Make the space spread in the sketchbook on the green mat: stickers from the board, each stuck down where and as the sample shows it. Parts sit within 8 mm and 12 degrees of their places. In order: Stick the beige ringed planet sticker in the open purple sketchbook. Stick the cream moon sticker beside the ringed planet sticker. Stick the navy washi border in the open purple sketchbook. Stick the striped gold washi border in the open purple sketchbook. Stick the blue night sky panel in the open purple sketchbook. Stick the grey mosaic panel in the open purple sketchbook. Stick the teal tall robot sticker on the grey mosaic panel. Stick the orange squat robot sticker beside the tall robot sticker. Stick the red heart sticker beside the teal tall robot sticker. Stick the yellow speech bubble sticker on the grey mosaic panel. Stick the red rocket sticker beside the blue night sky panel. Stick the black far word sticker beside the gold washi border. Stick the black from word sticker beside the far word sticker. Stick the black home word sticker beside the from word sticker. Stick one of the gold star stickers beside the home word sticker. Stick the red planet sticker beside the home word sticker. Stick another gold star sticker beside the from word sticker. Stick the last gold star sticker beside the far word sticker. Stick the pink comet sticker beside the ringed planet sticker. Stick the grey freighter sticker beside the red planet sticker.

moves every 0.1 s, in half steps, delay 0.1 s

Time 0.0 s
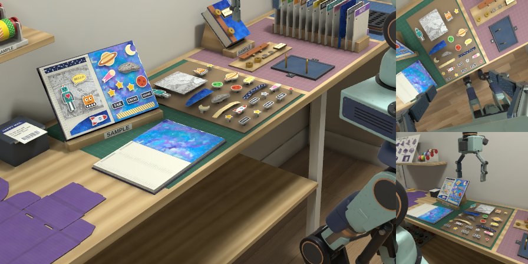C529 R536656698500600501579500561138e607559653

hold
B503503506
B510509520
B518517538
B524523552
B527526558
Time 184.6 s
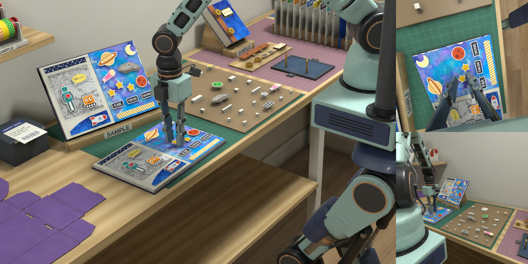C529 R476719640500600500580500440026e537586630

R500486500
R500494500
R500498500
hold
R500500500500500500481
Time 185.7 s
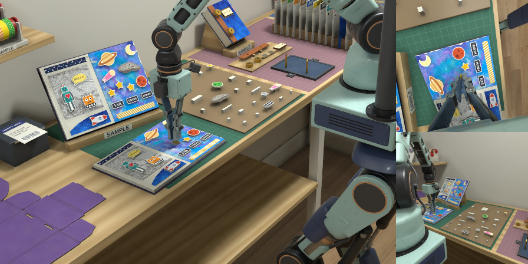C529 R476716640500600500580500440005e538585630

R500510500
R500514500
R500514500
R500510500
hold
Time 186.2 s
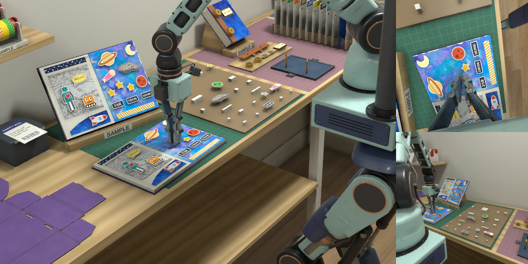C529 R476719640500600500580500440004e537586630

R500506500
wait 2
R500492500
R501478503501500498527
R502466512
R504464526500500500500
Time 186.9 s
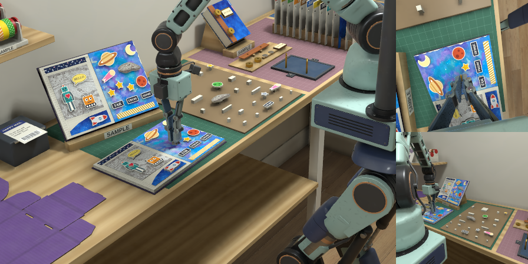C529 R476717640500600500580500440005e538585630

R511468552
R514474575
R517482589
R519488599
R518494601500502500500
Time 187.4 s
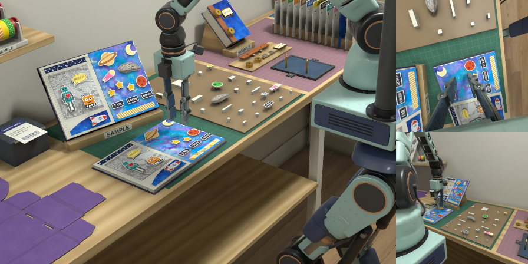C529 R479709653500600500580500440033e542580638

R517498598
R519500599
R519500599
R518500601500502500500
R518502601
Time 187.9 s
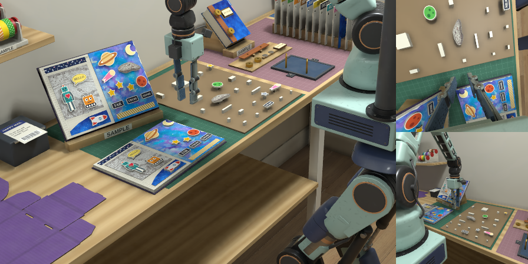C529 R485708684500600500580500440033e543581651

R517502598
R517500598
R519500599
R518500601
R519500599500502500500
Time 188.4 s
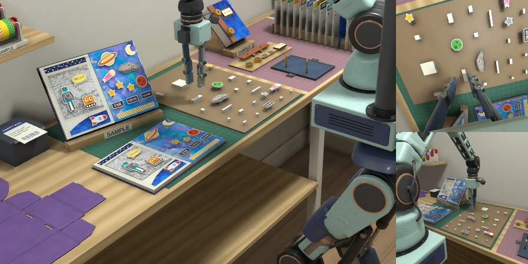C529 R491708712500600500579499439033e543586666

R518500601
R518502601
R518502601
R518502601502502501500
R518506597
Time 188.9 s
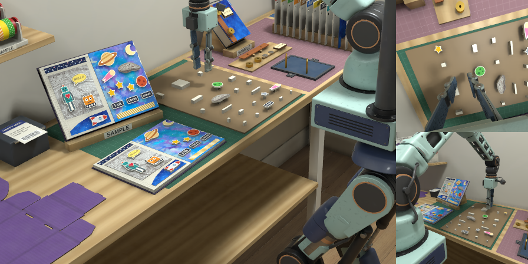C529 R495708737501600499579499438033e544595682

R517510589
R514514575
R510516554
R506518533
R503512514
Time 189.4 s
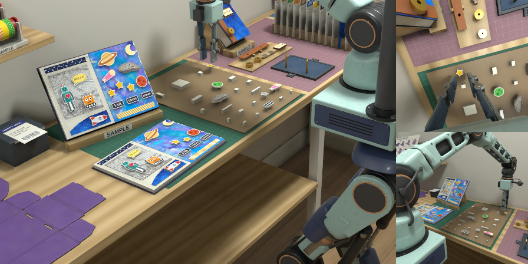C529 R500711762501600499578499438033e546608695

R500506504
R498502499
hold
hold
hold
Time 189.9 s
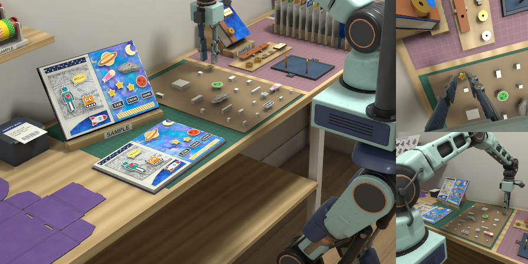C529 R501713763500600500578500438033e546610696

R500512500
R502524501
R502526501
R500518500
R498510499
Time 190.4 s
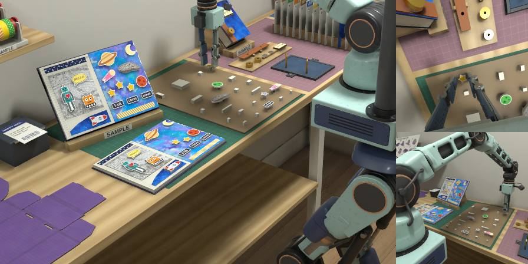C529 R501717764500600500578500438033e545612697

hold
R500500500
R500500500500502500484
hold
hold
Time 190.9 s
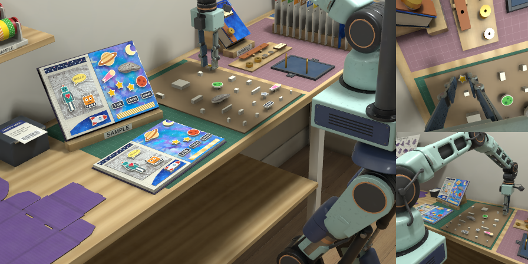C529 R501718763500600500578500437030e545612697

hold
hold
hold
R500496500499500502495
R500484500
R501472498500500500500
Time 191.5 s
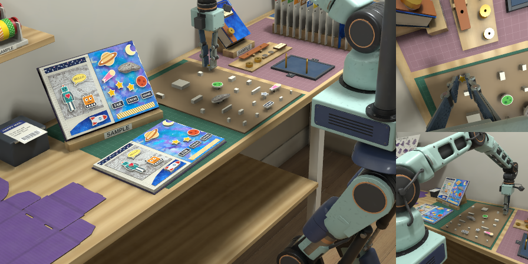C529 R501717763500600500578500437021e545612697

R497470486
R495474472
R490476446
R486480420500498500500
R482484403
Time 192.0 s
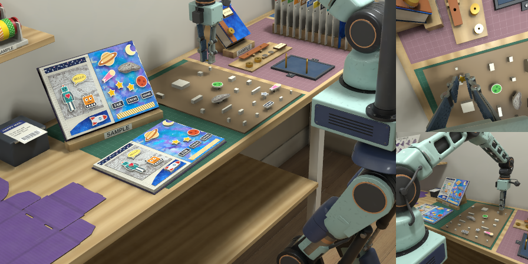C529 R499710755500600500578500437021e545604692

R480490394
R480496392
R480498392499498497500e498462447
R481498396e499468450
R480500394
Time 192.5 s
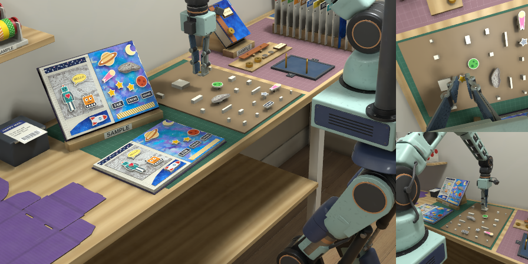C529 R493708725500600500579500438021e544590675

R480500394
R480500392
R480500392
R480500392500498500500
R480500394
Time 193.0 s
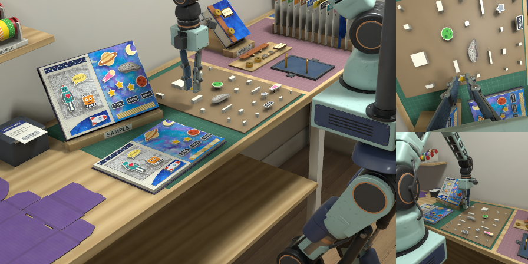C529 R487708696500600500579500438021e543583659

R480500394
R478500391
R480500394498498499500
R480500394
R480500392
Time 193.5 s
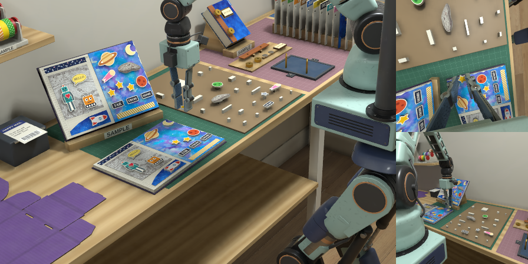C529 R481708666500600500580500440021e542580644

R480502392
R481506396
R482512403
R484518419500498500500
R489522443
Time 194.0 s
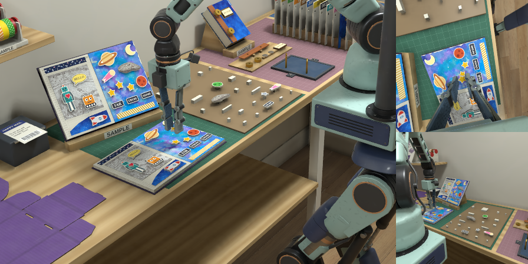C529 R476710638501600500580500440021e541582630

R492522466
R497516486
R500508496
hold
hold
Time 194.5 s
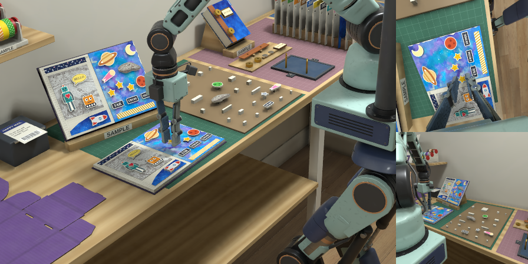C529 R474714631500600500580500440021e538585626

R500510500
R499520497
R498522499
R500516500
R502510501
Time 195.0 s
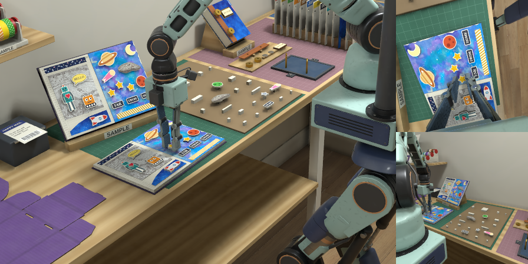C529 R474718631501600500580500440021e537587625

R500508500499500502510
R500504500500500500505
R500500500500500500500
R500500500
R500498500
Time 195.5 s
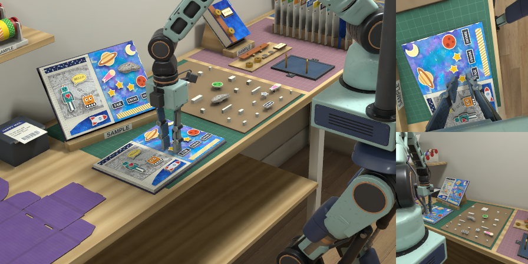C529 R474719631500600500580500440026e536587626

R500490500
R500484500
R500486500
R500492500
hold
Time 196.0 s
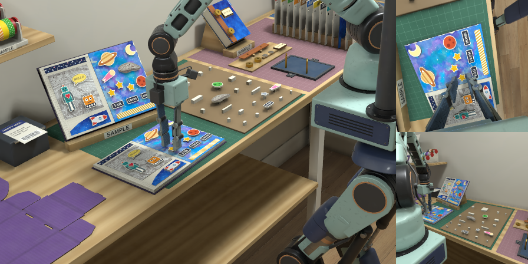C529 R474717631500600500580500440026e537586626

hold
R500500500500500500481
hold
hold
hold
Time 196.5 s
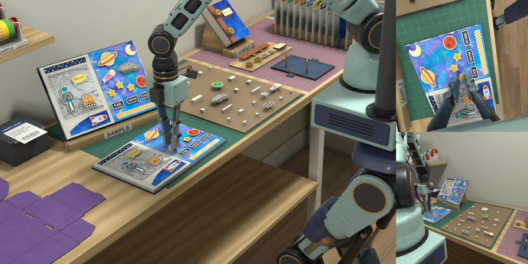C529 R475716631500600500580500440015e537586626

hold
R500508500
R500514500
R498514499
R498512499
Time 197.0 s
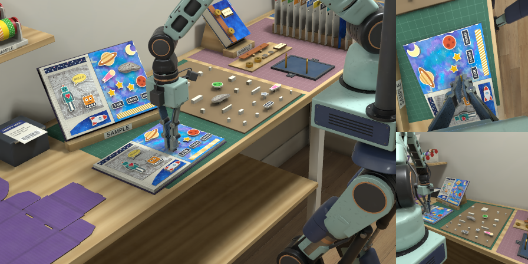C529 R474718631500600500580500440005e537587626

hold
hold
R502494501
R504480502500500500524
R509468510
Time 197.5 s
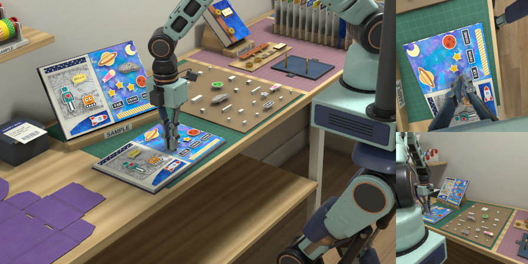C529 R474718631500600500580500440005e537587626

R517464520
R535468541
R551472558
R561480571
R565488577501502498500
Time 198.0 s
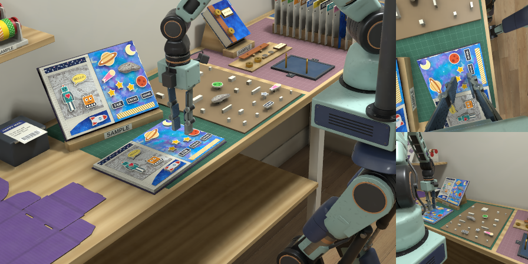C529 R484709641499600500580500440030e544579630

R568496581
R571498580
R569500579
R567500578
R569500579500502500500
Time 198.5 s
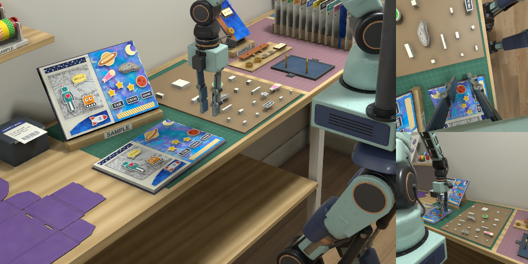C529 R503708663500600500580500440030e553571640

R569500579
R567500578
R568500581501502498500
R567500578
R568500576
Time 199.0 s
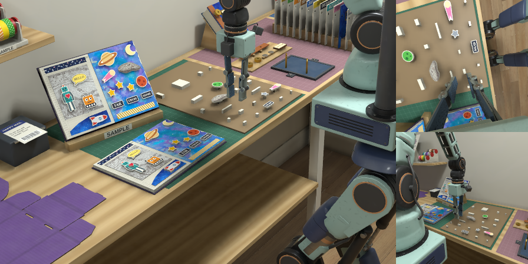C529 R520708683499600500579500439030e561568651

R567500578
R568500581
R569502579501502498500
R568506576
R560510569
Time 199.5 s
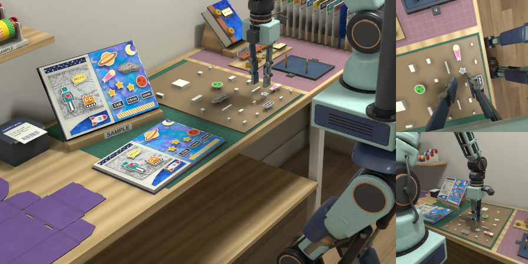C529 R541709707500600500578500438030e568567662

R551514560
R536516543500502500500
R522518525
R509512510
R503508503
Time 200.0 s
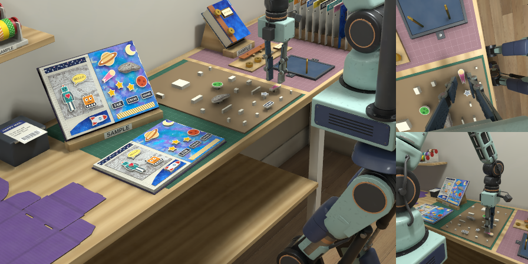C529 R552713719500600499578500437030e570570673

hold
hold
hold
R500512500
R501522503
R501524503500498500500
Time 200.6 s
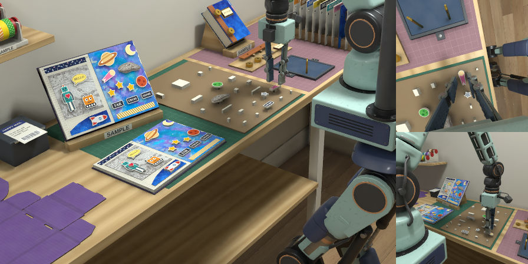C529 R552714719500600500578500437030e569571674

R500518500
R501510498
hold
R500500500
R499500502500500500484
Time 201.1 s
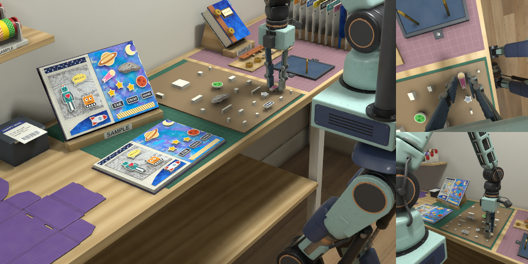C529 R552718719500600500578500438030e568573677

hold
R500500500
hold
R500496500
R500486500
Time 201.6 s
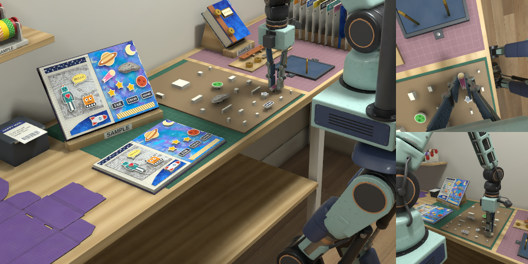C529 R552718719500600500578500438018e568573677

R499474497
R490468492500498500500
R482470481500496500500
R461474464500492500500
R444480448500490500500e496488464
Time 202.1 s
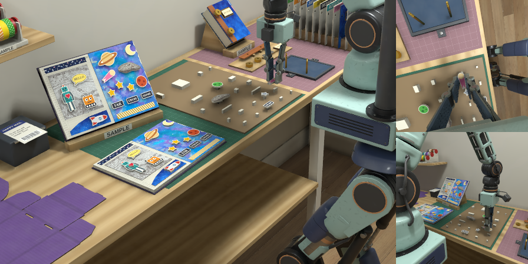C529 R550712717500600500579500439018e570570671

R433486437501488498500e488492462
R426492432500488500500
R424496429499488502500
R424498429499490502500
R424500429500490500500
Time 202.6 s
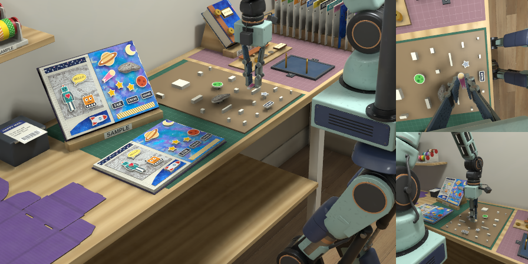C529 R532708700500600500585500448018e566568661

R425500431498488499500
R426500432497488501500
R425500431499488502500
R425500431500490500500
R425500430500490500500
